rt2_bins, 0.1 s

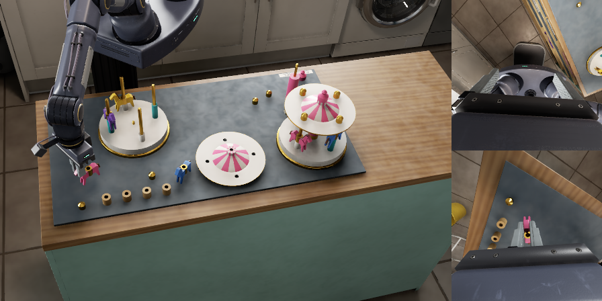R 241 -739 101, 0 -1 -100, -95 32 0, 11. L 304 54 423, 0 0 -100, 0 -100 0, 110. Base. Camera 919 -1418 1276, -24 60 -76, 90 42 6

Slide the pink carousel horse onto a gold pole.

0 138 138 138 128 128 164 255 128 128 128 128 128 128 0 128 128 128
